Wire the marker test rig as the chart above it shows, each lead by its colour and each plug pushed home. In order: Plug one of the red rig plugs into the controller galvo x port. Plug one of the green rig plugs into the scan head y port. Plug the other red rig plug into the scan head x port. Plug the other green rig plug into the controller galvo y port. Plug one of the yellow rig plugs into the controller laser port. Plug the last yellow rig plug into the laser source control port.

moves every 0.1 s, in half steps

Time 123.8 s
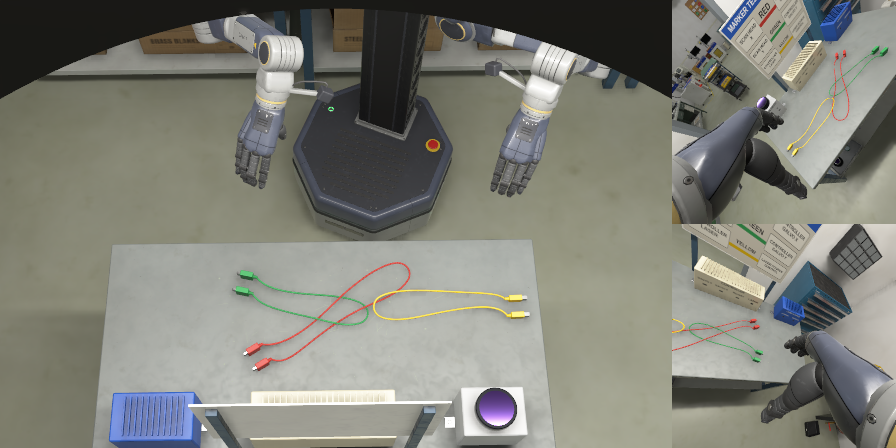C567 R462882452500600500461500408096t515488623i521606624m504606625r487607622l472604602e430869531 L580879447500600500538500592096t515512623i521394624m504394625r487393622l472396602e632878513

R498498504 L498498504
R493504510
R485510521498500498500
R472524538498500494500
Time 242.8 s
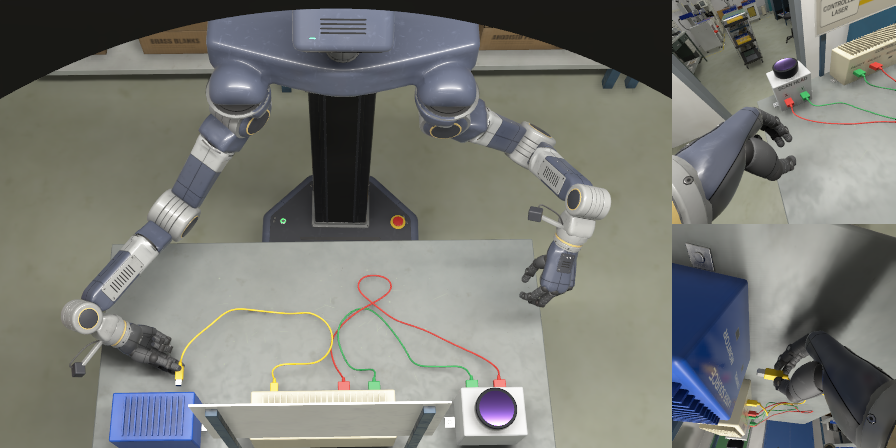C567 R408955363590516460492597522007t515534624i524556625m507556626r490543556l478542551e406930443 L597930399463593501501500600021t515471624i524435625m506435625r490460566l478461560e606930485

Rt502511497i499494498m499496498
hold
hold
hold
hold
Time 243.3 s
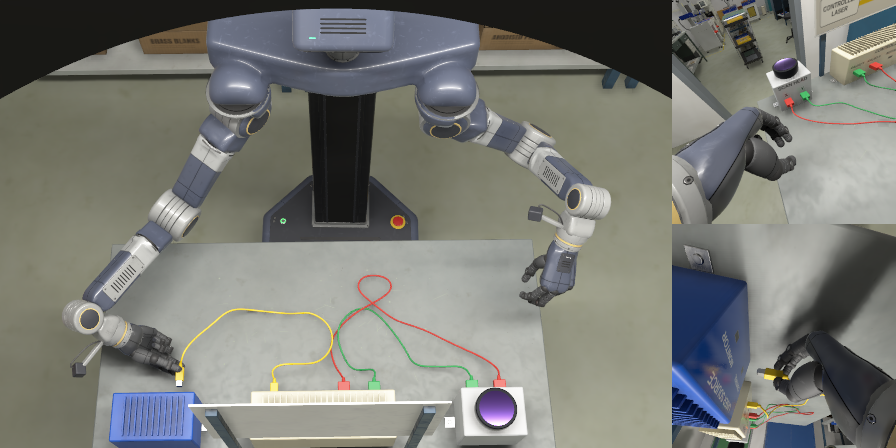C567 R408955363590517460492597522008t515533624i524556625m506556626r490543556l478542551e406930443 L597930400463593501501500600021t515471624i524435625m506435625r490460566l478461560e606930485

hold
hold
hold
R502498500
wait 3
R500498498
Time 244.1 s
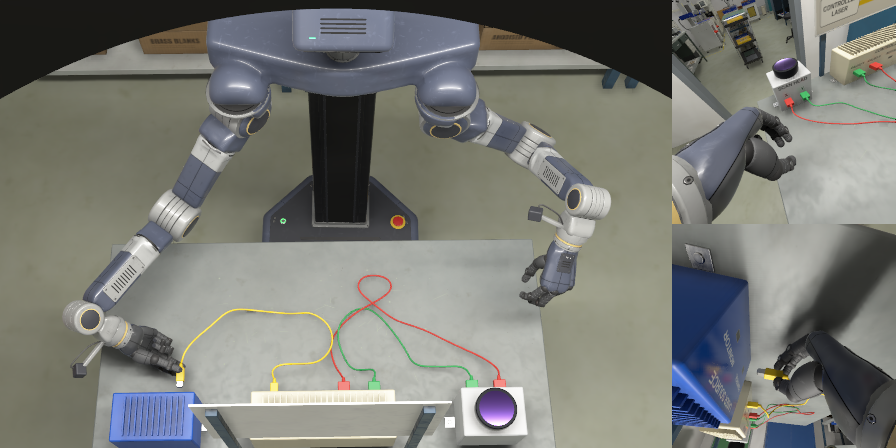C567 R408955362590517460492597522008t515533624i524556625m506556626r490543556l478542551e406930443 L597930400463593501501500600021t515471624i524435625m506435625r490460566l478461560e606930485

R500498492498500500500
R500500486
R500500484496500500500
R499498484
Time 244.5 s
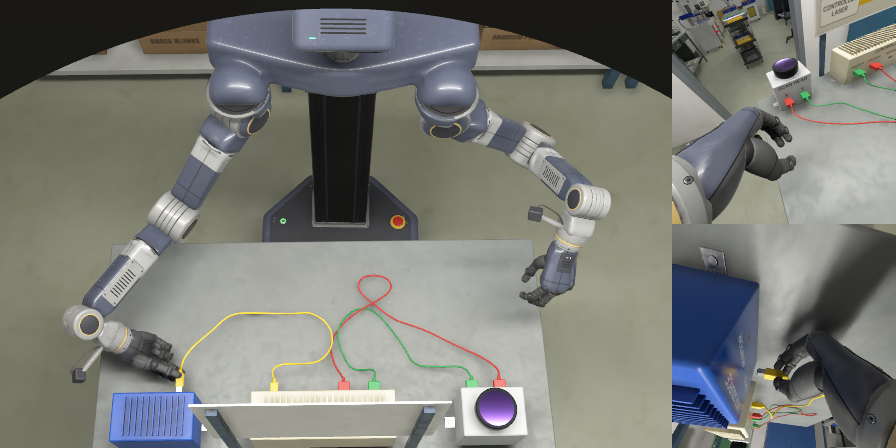C567 R408955359590516459492598520008t515533624i524556625m506556626r490543556l478542551e406928441 L597930399463593501501500600021t515471624i524435625m506435625r490460566l478461560e606930485

R500498486498502500500
R500498490
R500498492i498493497
R500498494
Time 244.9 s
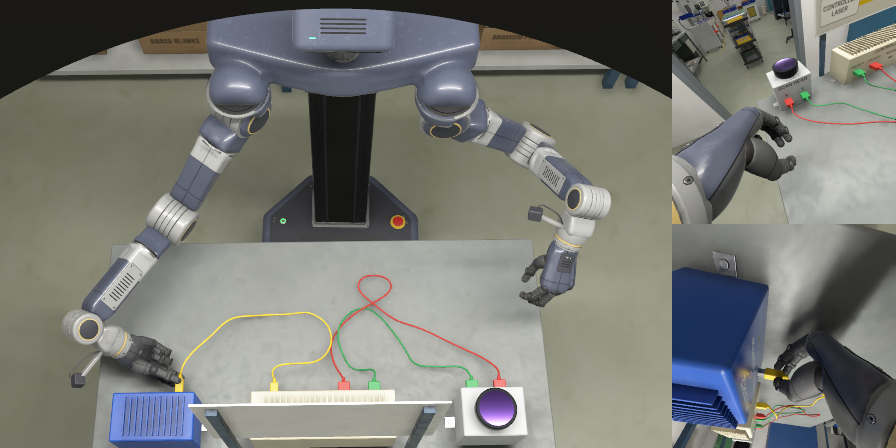C567 R408955356590516459492598520007t515533624i524556625m506556626r490543556l478542551e405926439 L597930400463593501501500600021t515471624i524435625m506435625r490460566l478461560e606930485

R500498496
hold
Rt503513496i499492497
Rt503515495i499491497m500495498
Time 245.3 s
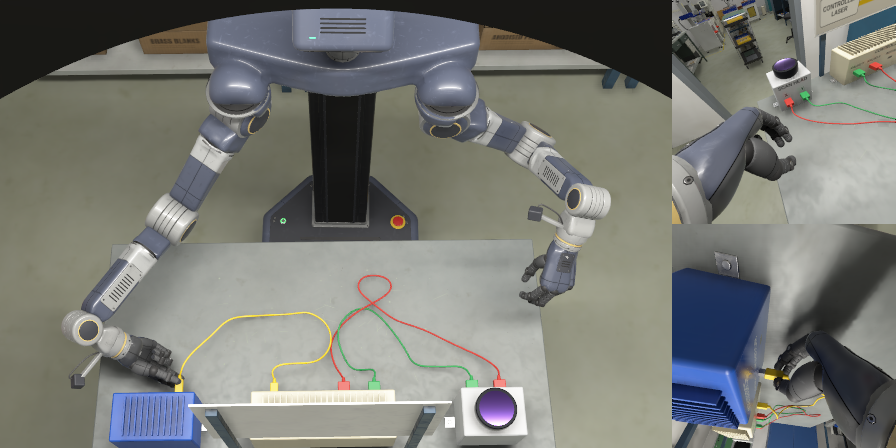C567 R408955356590516459492598520007t514534624i524556625m506556625r490543556l478542551e405926438 L597930400463593501501500600021t515471624i524435625m506435625r490460566l478461560e606930485

Rt503517494m500494497
Ri498490496
hold
Rt503516495i497490496
hold
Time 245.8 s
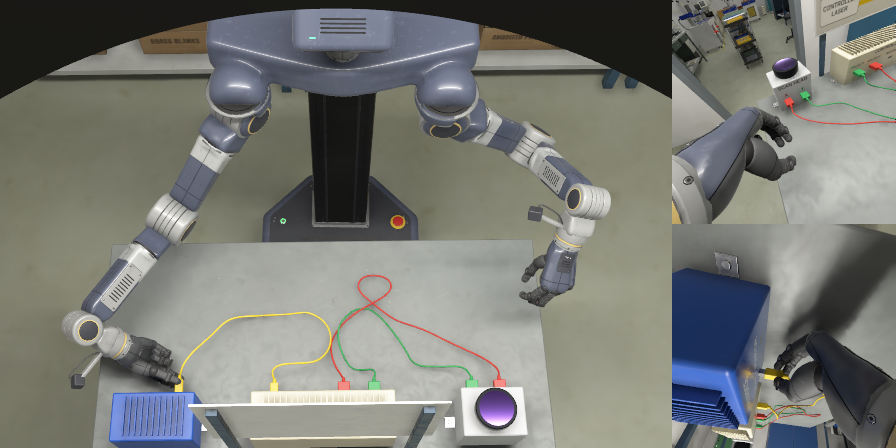C567 R408955356590516459492598520007t514534624i524555625m506556625r490543556l478542551e405926438 L597930400463593501501500600021t515471624i524435625m506435625r490460566l478461560e606930485

Rt504520493i497489495m500492497
Rt505531486i497483492m499487493
Rt506534484i496481492m499485493
R500494494t505534483i495483492m499482490
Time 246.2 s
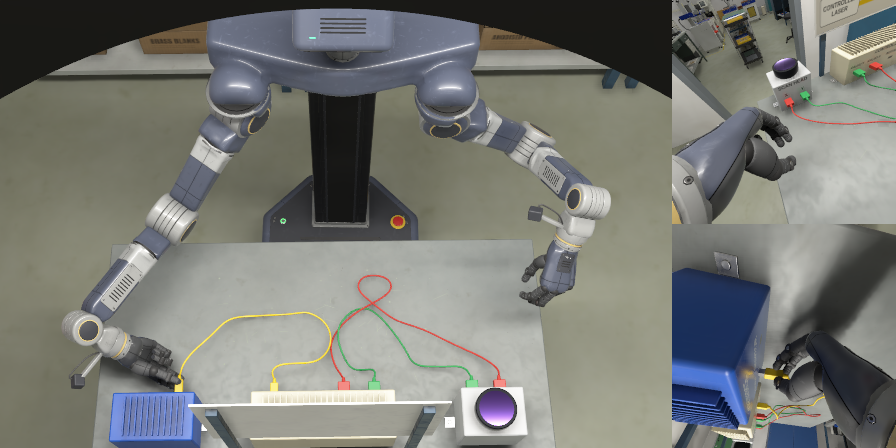C567 R408955356590516459492598520005t515535624i528554625m506556625r490543556l478542551e405926438 L597930400463593501501500600021t515471624i524435625m506435625r490460566l478461560e606930485

R500492488t505534483i492484493
R502488486t506535483i493483492m499481490
R502490486
R501490484
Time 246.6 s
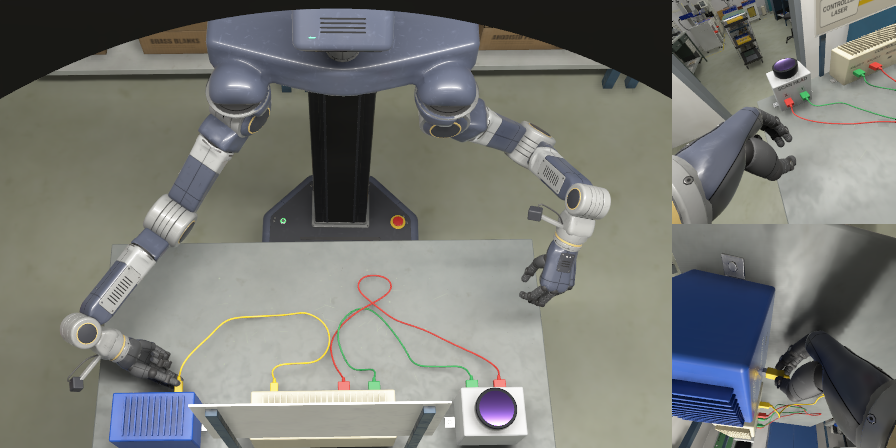C567 R408954354590516459492597521006t513536623i520557625m505556625r490543556l478542551e405923437 L597930400463593501501500600021t515471624i524435625m506435625r490460566l478461560e606930485

R503488480t506534483i499480491
R503490478
R503492476
R501488474t505535483i490482493
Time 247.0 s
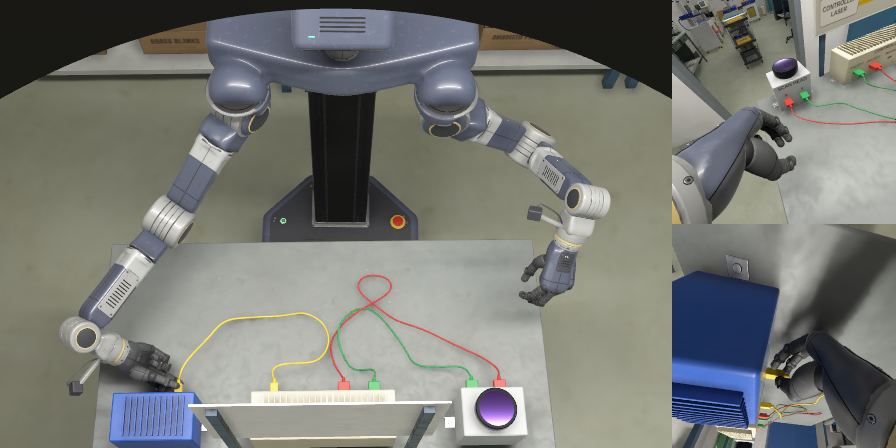C567 R408955353590517460492597522004t513536623i530554625m505557626r490543556l478542551e405921435 L597930400463593501501500600021t515471624i524435625m506435625r490460566l478461560e607930485

R503488474
R503488474
R503488476
R504494486i492481491m500478488
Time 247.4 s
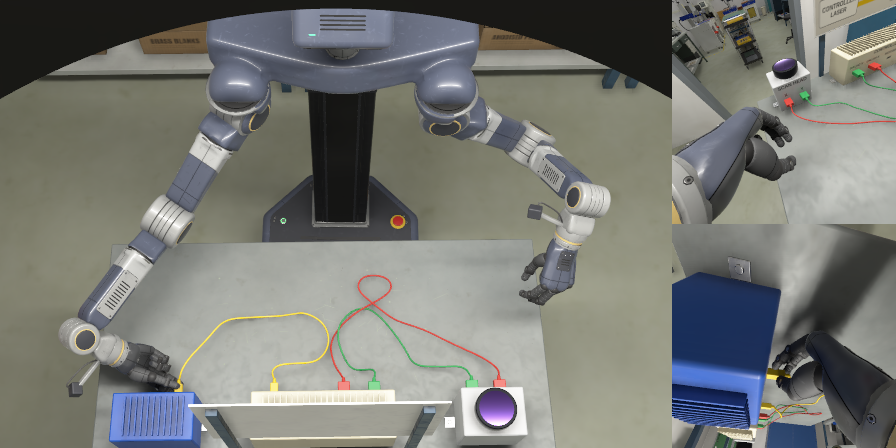C567 R407954352590517460492597522005t511537623i528556626m504558626r490543556l478542551e405919433 L597930400463593500501500600021t515471624i524435625m506435625r490460566l478461560e607930485

R504498496
R506498498
hold
R504496494
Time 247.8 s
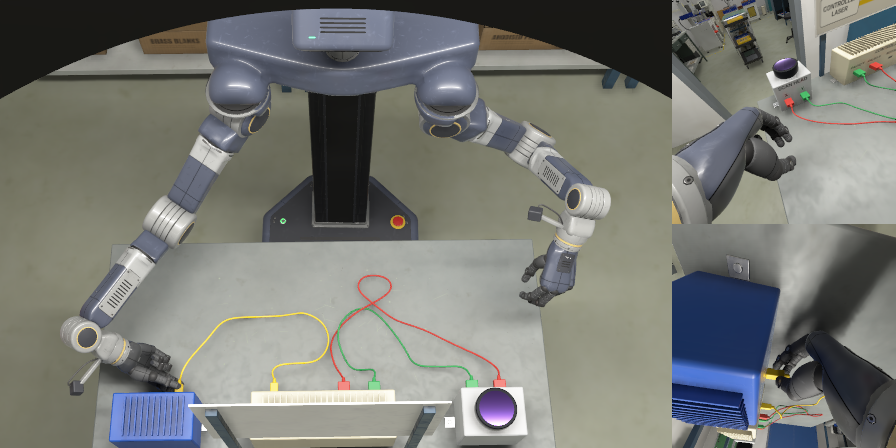C567 R408955353590516459492597521005t512537624i526556626m506557626r490543556l478542551e405922435 L597930400463593501501500600021t515471624i524435625m506435625r490460566l478461560e606930485

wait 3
R502496494t503518493i496490496m500489495
R502496496t500501500i500499500m500499500
R500496498t500499500i500501500m500501500
Rt500498500i500502500m500503500
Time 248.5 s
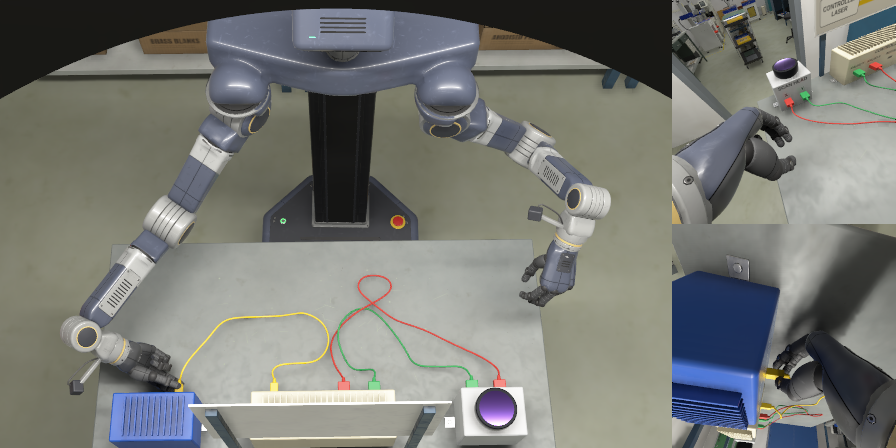C567 R408955353590516459492597521008t512535624i526558627m506559627r490543556l478542551e405922435 L597930400463593501501500600021t515471624i524435625m506435625r490460566l478461560e606930485

Rt500497499i500503499m500503499
R500496502t501493500i501509499m500506499r500499502l500499501
R494496508t502494500i499507499m500505499r500500504l501498505
R488496514t502497501i498504500r500499504l500499503
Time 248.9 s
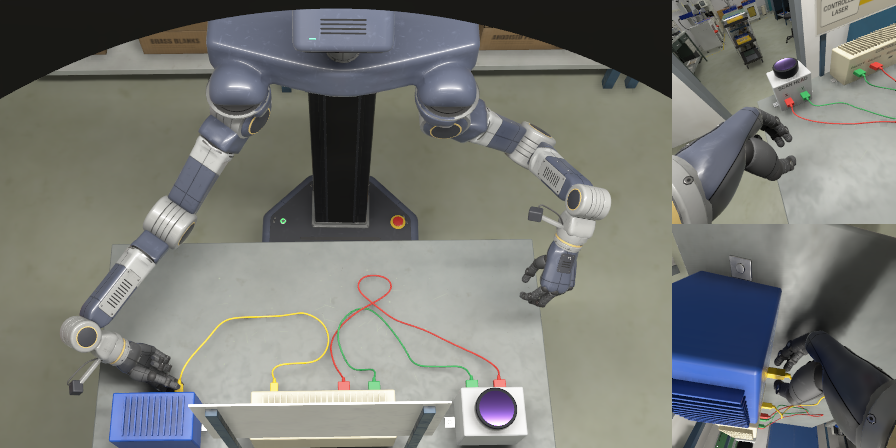C567 R407954353590516459492598520021t513529624i526565625m506565625r490542558l478541553e405923436 L597930399463593501501500600021t515471624i524435625m506435625r490460566l478461560e606930485

R479492521m501500500r500497504l501498503
R473484527t501501500i499499500r500498504l501498503
R475470535i499499500r500498503
R481456543m500499500r500500502
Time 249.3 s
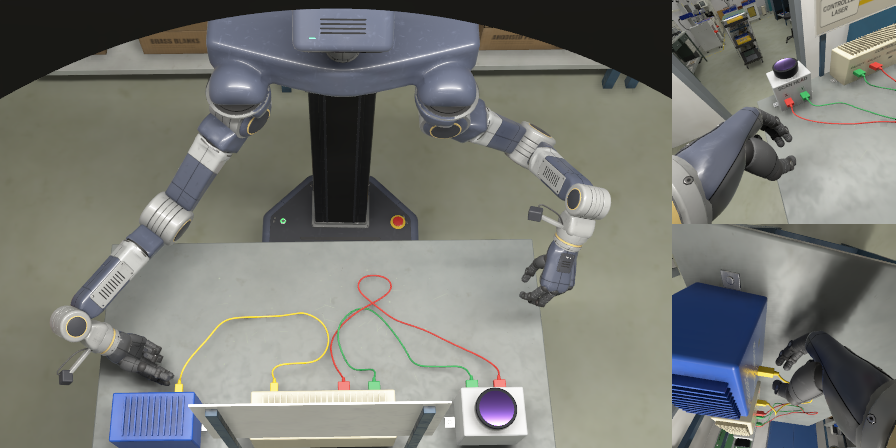C567 R402951358590516459492598520021t514529624i524565625m507565625r490540563l479538557e403924439 L597930400463593501501500600021t515471624i524435625m506435625r490460566l478461560e606930485

R488442552r500500502l500500502
R496434560e483516537
R500436562r500500502e470508551
R500446560l500501501e458498559
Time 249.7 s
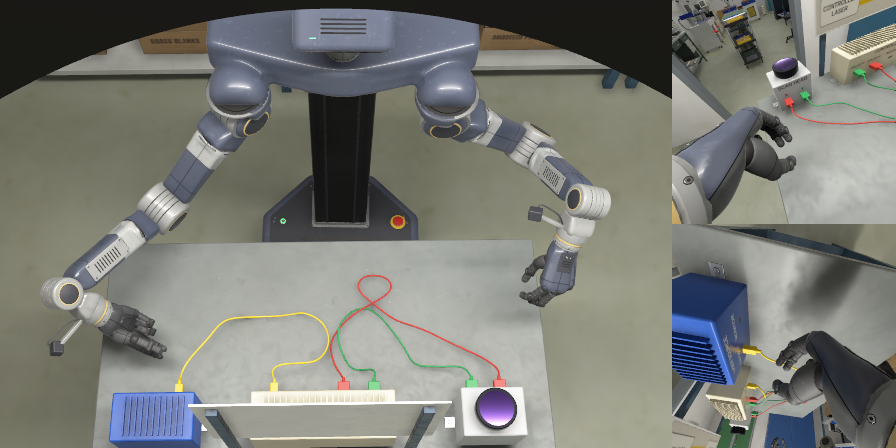C567 R400938370589517458491598520021t514529624i524565626m507565625r490540565l479538559e399927447 L597930400463593501501500600021t515471624i524435625m506435625r490460566l478461560e606930485

R501462546e464494549
R501476532e475494533
R501486516500498498500e487494516
hold
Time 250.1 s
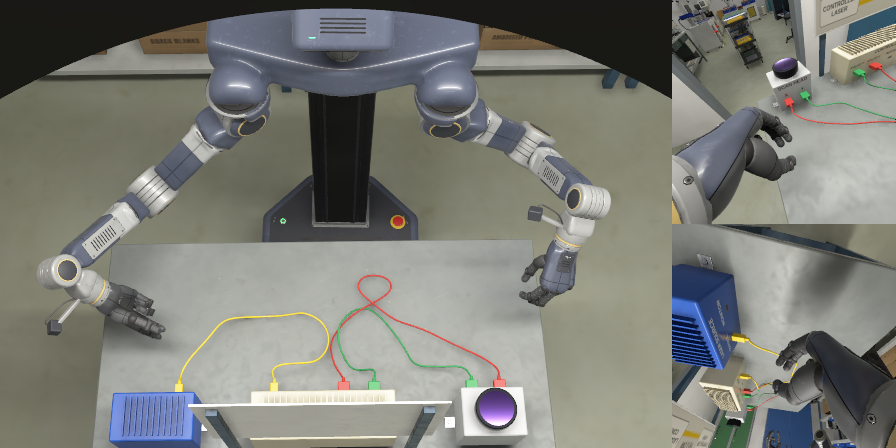C567 R400932377590516459492598520021t514529624i524565626m507565625r490540566l479539560e393926455 L597930400463593501501500600021t515471624i524435625m506435625r490460566l478461560e606930485

hold
hold
hold
hold
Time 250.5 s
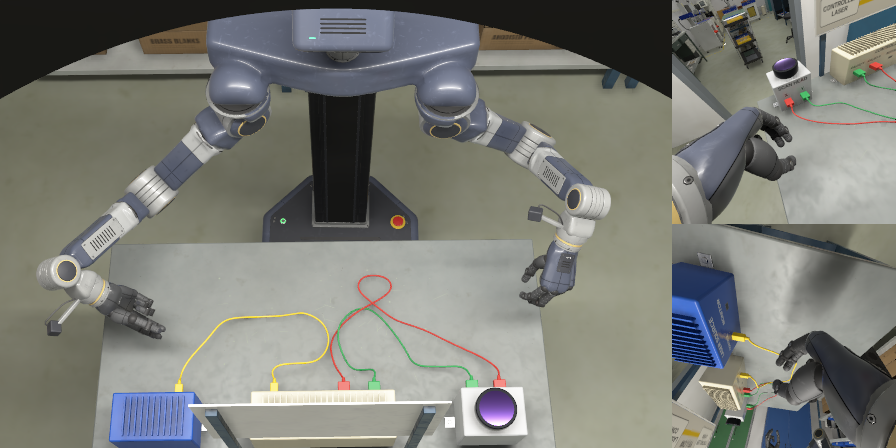C567 R400932377590516459492598520021t514529624i524565626m507565625r490540566l479539560e393926455 L597930400463593501501500600021t515471624i524435625m506435625r490460566l478461560e606930485

hold
hold
hold
hold
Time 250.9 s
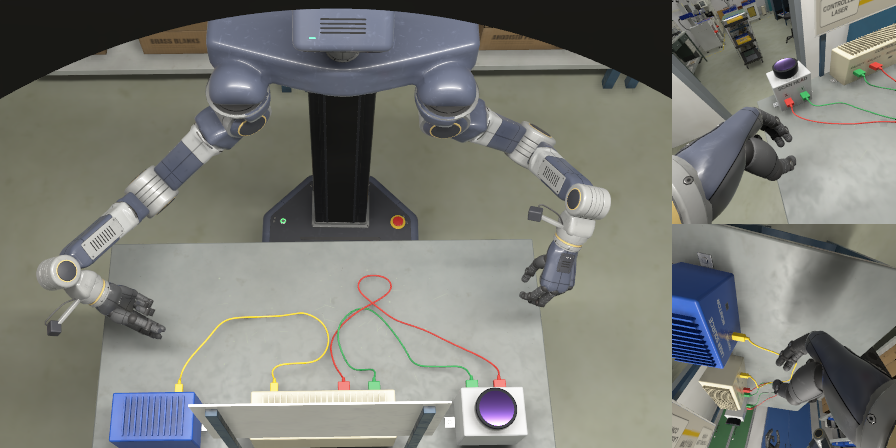C567 R400932377590516459492598520021t514529624i524565626m507565625r490540566l479539560e393926455 L597930400463593501501500600021t515471624i524435625m506435625r490460566l478461560e606930485

done
